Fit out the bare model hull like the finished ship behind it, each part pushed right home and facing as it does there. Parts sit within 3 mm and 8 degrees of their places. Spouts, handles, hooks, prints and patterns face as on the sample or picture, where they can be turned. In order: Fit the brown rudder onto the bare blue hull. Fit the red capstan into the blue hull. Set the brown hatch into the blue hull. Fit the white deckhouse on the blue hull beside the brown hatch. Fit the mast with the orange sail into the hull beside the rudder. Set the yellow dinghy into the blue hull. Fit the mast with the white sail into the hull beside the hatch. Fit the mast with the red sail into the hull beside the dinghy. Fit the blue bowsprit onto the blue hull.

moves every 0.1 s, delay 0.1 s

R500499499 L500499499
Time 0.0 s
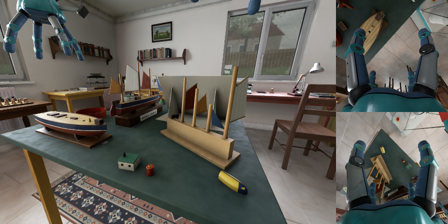C515 R528475289500600499410500543126t500427623i572500623m500572623r428500623e588434251 L427484337501600500590499457126t500573623i573500623m500427623r427500623e376446287 E525515

R500496499e501503503 L500496499
R500490499e501505507 L499490499e499496501
R499483499e500502508 L499483499e499491502
R499477499e498497507 L499478499e499486502
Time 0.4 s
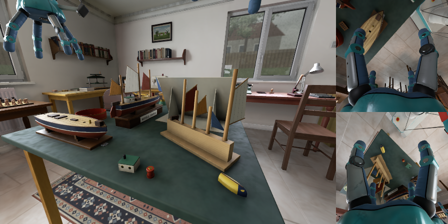C515 R529474289500600499410500543126t500427623i572500623m500572623r428500623e588437252 L427484337501600500590499457126t500573623i573500623m500427623r427500623e376447287 E525515

R500473499e497493506 L500472499e500483502
R500476499e498490504 L500475499e500483502
R500478499e498488503 L500477499e500483501
R500479500e498489503 L499479500e500483501
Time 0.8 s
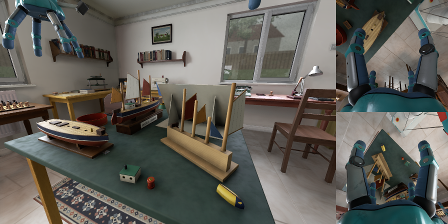C515 R528473289500600499410500543126t500427623i572500623m500572623r428500623e587444255 L427482337501600500590499457126t500573623i573500623m500427623r427500623e376450289 E525515

R499481500e498489503 L500481500e499484501
R500480499e498488503 L500480499e499483501
R500479499e499488503 L500479499e499483501
R500480499e498489503 L500480499e499483501
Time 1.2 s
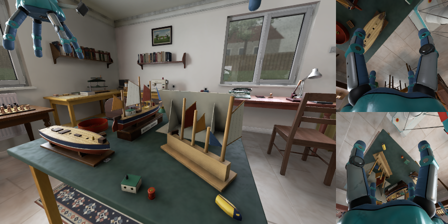C515 R529473289500600499410500543126t500427623i572500623m500572623r428500623e587447256 L427483337501600500590499457126t500573623i573500623m500427623r427500623e376451289 E525515

R500485500e499492504 L500485500e499485501
R500492500e499499504 L500491500e499493502
Re499503503 Le499500501
hold
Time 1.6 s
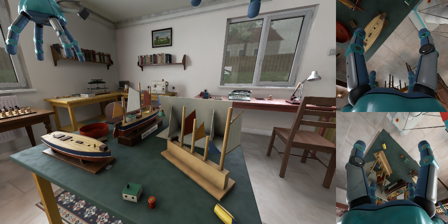C515 R529476289500600499410501543126t500427623i572500623m500572623r428500623e586451258 L427485338501600500590499457126t500573623i573500623m500427623r427500623e376452290 E525515

hold
hold
hold
B502500494
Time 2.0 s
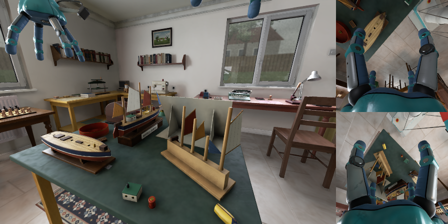C515 R529476289500600499410501543126t500427623i572500623m500572623r428500623e586452258 L427485338501600500590499457126t500573623i573500623m500427623r427500623e376453290 E525515

B508500480
B515499461
L503499502 B520498448
B522498443
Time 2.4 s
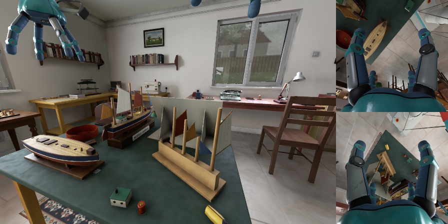C515 R529475289500600499410501543126t500427623i572500623m500572623r428500623e585452259 L427485338501600500590499457126t500573623i573500623m500427623r427500623e374453287 E525515

B521497449
R499498498 B516495467
B509493490
R497498497 L496498496
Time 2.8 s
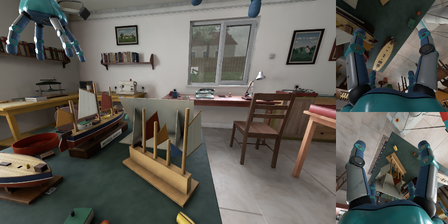C515 R529476289500600499410500543126t500427623i572500623m500572623r428500623e586452258 L427485338501600499590499457126t500573623i573500623m500427623r427500623e376453290 E525515

R496497496
hold
hold
hold
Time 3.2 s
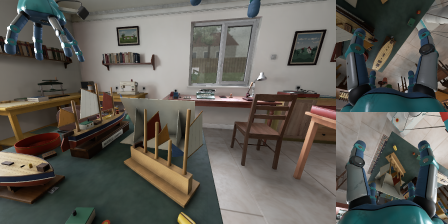C515 R529475289500600499410500543126t500427623i572500623m500572623r428500623e586452258 L427485338501600500590499457126t500573623i573500623m500427623r427500623e376453290 E525515

hold
L499498498
hold
hold
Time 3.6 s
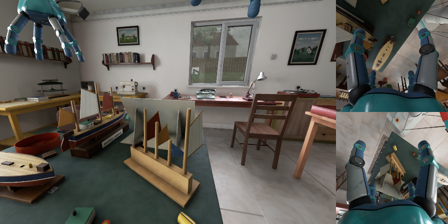C515 R529475289500600499410500543126t500427623i572500623m500572623r428500623e586452258 L427485338501600500590499457126t500573623i573500623m500427623r427500623e376453290 E525515

R501499499t500501500i499500500m500499500r501500500 L500500501t500499500i499500500m500501500r501500500 B500500500
R506502497500501500500t500509500i491500500m500491500r509500500e510497495 L501504504500499500500t500491500i491500500m500509500r509500500
R513505494500502500500t500512500i488500500m500488500r512500500e518494491 L503510509500497500500t500488500i488500500m500512500r512500500
R526511493500504500500t500511500i489500500m500489500r511500500e529491484 L508521520500494500500t500489500i489500500m500511500r511500500
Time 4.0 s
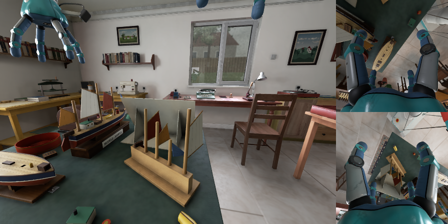C515 R531477289500600499410500544121t500433624i567500624m500567624r433500624e588451258 L427487339501600499591499458121t500567624i567500624m500433624r433500624e376453291 E525515

R536516492500506500500t500508499i490500499m500490499r510500499e539488475 L511530529500493501500t500492500i489500500m500511500r511500500
R541518489500507500500t500506500i489500500m500489500r510500500e541488470 L513534531499492501500t500494500i489500500m500511500r511500500
R541518488501507500500t500505500i489500500m500489500r511500500e539499472 L514535530500490501500t500495500i489500500m500511500r511500500
R537517489500507500500t500505500i488500500m500488500r512500500e533508477 L516537529500489501500t500495500i489500500m500511500r511500500
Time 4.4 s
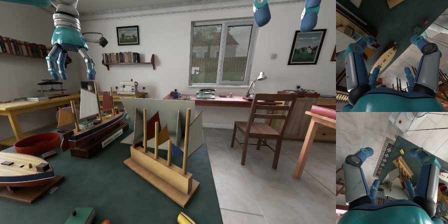C515 R546484285500600500415500552096t500444623i553500623m500553623r446500623e603447247 L432500352500600498595500469096t500556624i553500624m500447624r447500624e382458299 E525515

R532515491500506500500t500507500i489500500m500489500r511500500 L518538528500489501500t500494500i489500500m500511500r511500500
R523510494500504500500t500508500i489500500m500489500r511500500 L520538526500490501500t500492500i489500500m500511500r511500500
R513505495500502500500t500508500i488500500m500488500r512500500 L523537522500492501500t500491500i488500500m500512500r512500500
R506501497t500508500i488500500m500488500r512500500 L526538518500492500500t500491500i488500500m500512500r512500500
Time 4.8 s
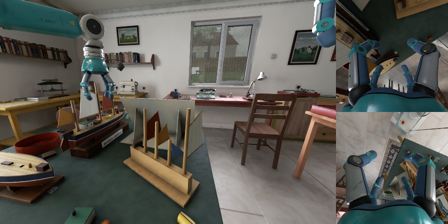C515 R559490281500600500419500559075t500452623i540500623m500540623r459500623e615450239 L441517364498600497599501485076t500548624i541500624m500459624r459500624e392466310 E525515

Rt500509500i487500500m500487500r513500500 L529538514500492500500t500491500i487500500m500513500r513500500
Rt500512500i488500500m500488500r512500500 L532537508501492501500t500488500i492500500m500508500r508500500
Rt500512500i494500500m500494500r506500500 L535536503501492501500t500488500i494500500m500506500r506500500
Rt500512500i496500500m500496500r505500500 L536535501500491501500t500487499i496500499m500504499r504500499
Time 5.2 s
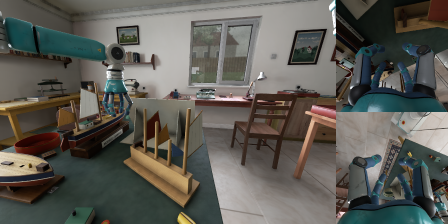C515 R560490281500600500419500559049t500464623i526500624m500526624r473500624e616451237 L455535370497600496600503497051t500535624i528500624m500472624r472500624e404475318 E525515

Rt500504499i493500498m500493498r507500498 L535535500500491501500t500491497i485500495m500515495r515500495
Rt500513495i478500490m500478490r522500490 L528533499500493500500t500497500i498500500m500502500r502500500
Rt500503499i496500499m500496499r504500499 L520530499500496500500t500493498i490500497m500510497r510500497
Rt500512496i487500494m500487494r513500494 L510523499500498500500t500484494i482500491m500518491r518500491
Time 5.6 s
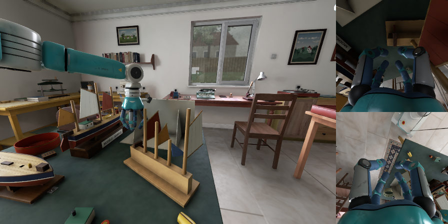C515 R560490281500600500419500559023t500477621i513500619m500513619r487500619e616451237 L469550370496600495600504509033t500526622i520500622m500480622r480500622e417484323 E525515

Rt500499502i511500504m500511504r489500504 L503515499t500500501i505500501m500495501r495500501
L500506499
Rt500495503
Ri506500502m500506502r494500502 L500498499
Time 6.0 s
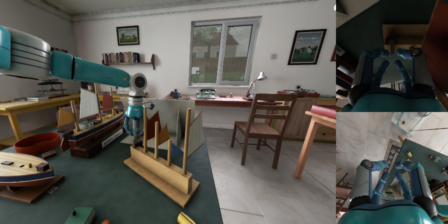C515 R560490281500600500419500559028t500478622i520500622m500520622r480500622e616451238 L471557370496600495599504510030t500523623i521500622m500479622r479500622e421489323 E525515

hold
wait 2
R499498498 L499497499
hold
L500497499
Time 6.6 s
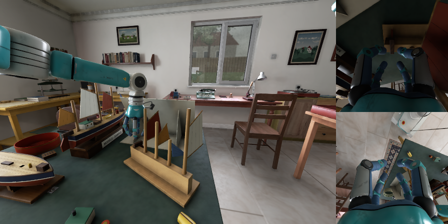C515 R560490281500600500419500559034t500476623i523500623m500523623r477500623e616451238 L471556370496600495599504510036t500525623i525500623m500475623r475500623e421489323 E525515

R500498499
hold
hold
L500505500
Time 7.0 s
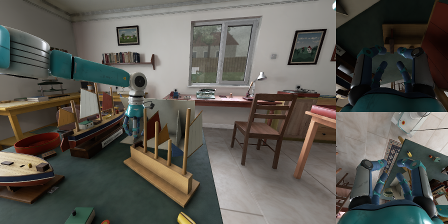C515 R560490281500600500419500559034t500476623i523500623m500523623r477500623e616451237 L471556370497600495599504510036t500525623i525500623m500475623r475500623e420489323 E525515

L500513500500499500500
L500518499
L500520499
L499517499
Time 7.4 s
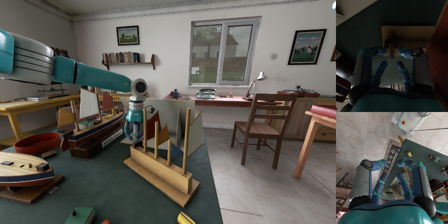C515 R560490281500600500419500559034t500476623i523500623m500523623r477500623e616451237 L471561370497600495599504511036t500525623i525500623m500475623r475500623e422491323 E525515

L500512498
L499506499
L499501499
hold
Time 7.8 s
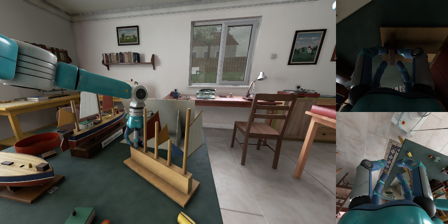C515 R560490281500600500419500559034t500476623i523500623m500523623r477500623e616451237 L471568370496600495599504511036t500525623i525500623m500475623r475500623e423495322 E525515

hold
Lt500491499i492500500m500508500r508500500
Lt500487499i489500500m500511500r511500500
Lt500488500i488500500m500512500r512500500
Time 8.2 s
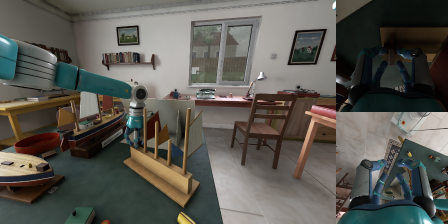C515 R560490281500600500419500559034t500476623i523500623m500523623r477500623e616451237 L471568370497600495599504511029t500520623i522500623m500478623r478500623e423495322 E525515

Lt500497499i495500498m500505498r505500498
Lt500487491i478500487m500521487r520500487
Lt500475481i465500471m500534471r534500472
Lt500471476i461500463m500538464r537500465
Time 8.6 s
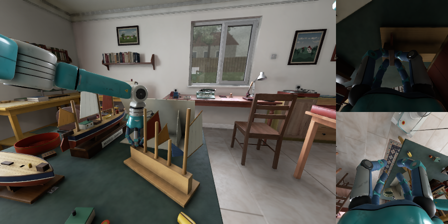C515 R560490281500600500419500559034t500476623i523500623m500523623r477500623e616451237 L471567370497600495599504511015t500513622i515500622m500485622r486500621e423494322 E525515

Lt500473478i462500464
Li462500465
hold
Lr536500467
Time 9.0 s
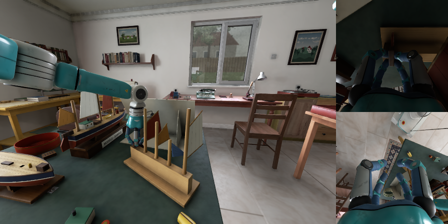C515 R560490281500600500419500559034t500476623i523500623m500523623r477500623e616451237 L471568370496600495599504511014t500512621i515500622m500485622r486500621e423495322 E525515

hold
hold
hold
L501492499
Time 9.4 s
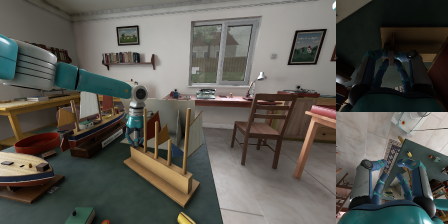C515 R560490281500600500419500559034t500476623i523500623m500523623r477500623e616451237 L471568370496600495599504511014t500512621i514500622m500485622r486500621e423494322 E525515

L501485500
L501479500
L501476500
L500476501
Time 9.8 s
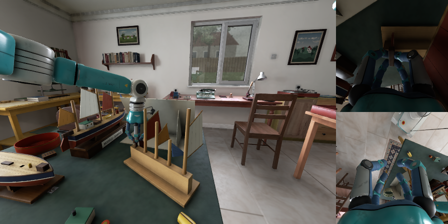C515 R560490281500600500419500559034t500476623i523500623m500523623r477500623e616451237 L471561370497600495599504511014t500512621i514500622m500485622r486500621e422492323 E525515

L500477501
L499476500
L499477498500499500500
L496481495501495500500
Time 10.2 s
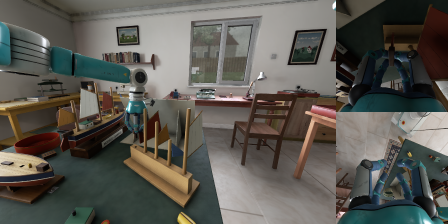C515 R560490281500600500419500559034t500476623i523500623m500523623r477500623e616451237 L471551370497600495599504511014t500512620i514500622m500485622r486500621e421487323 E525515

L492485492502491500500
L488487488502487499500t500475480i462500464
L486487485502484499500
L486487485502483499500e477486493
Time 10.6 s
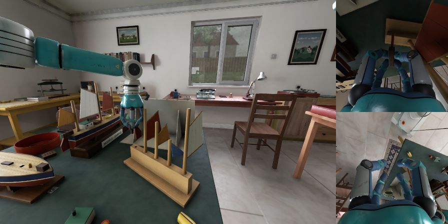C515 R560490281500600500419500559034t500476623i523500623m500523623r477500623e616451237 L467545367498600497596503527014t500512620i514500622m500485622r486500621e414483322 E525515

L487487485502484499500e478487492
L488488487501486499500
L489491489501488499500
L493493492501492499500
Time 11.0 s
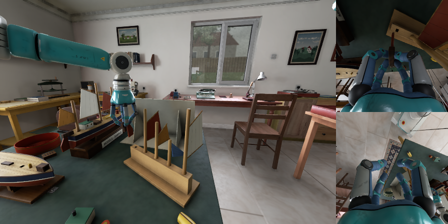C515 R560490281500600500419500559034t500476623i523500623m500523623r477500623e616451238 L462541361500600500587501548014t500512620i514500622m500485622r486500621e404478319 E525515

L496494495500495500500
L497497497500498500500
L499498499
L500499499500500500500
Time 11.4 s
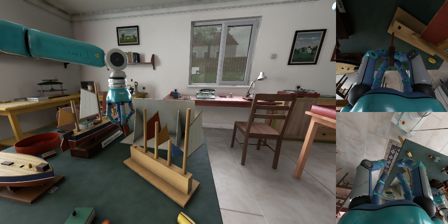C515 R560490281500600500419500559034t500476623i523500623m500523623r477500623e616451237 L460539359500600500584500554014t500512620i514500622m500485622r486500621e401477317 E525515

hold
hold
Lm501538464r536500468 B494500506
B483500517
